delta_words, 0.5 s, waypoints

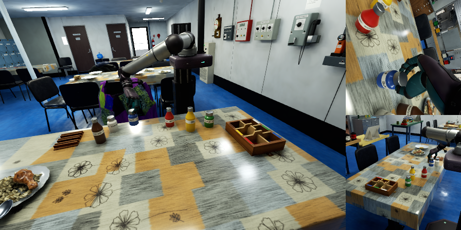R -265 369 840, -24 94 -25, 72 0 -69, 35, tips 15 20 124, 24 70 125, 6 70 125, -10 42 57, -22 41 51. Base. Camera 1256, -3 44 90, 100 6 0

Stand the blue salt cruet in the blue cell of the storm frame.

R right 67 up 34 near 20 ccw 7 close 15t502529492i498486497m500486495r499501499l500500500 B500500500
